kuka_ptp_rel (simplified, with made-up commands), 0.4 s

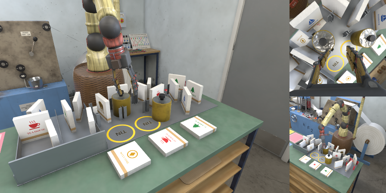R joints 10 5 34 95 16 48 23, 552 -29 158, 1 21 -98, 69 71 16, 65. Torso joints 248. Base. Camera 1180 -327 456, -76 48 -43, 53 85 1

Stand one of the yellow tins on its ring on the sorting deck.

PTP_REL {A1 -4.18, A2 -9.39, A3 0.26, A4 8.58, A5 -12.73, A6 -2.28, A7 2.01}
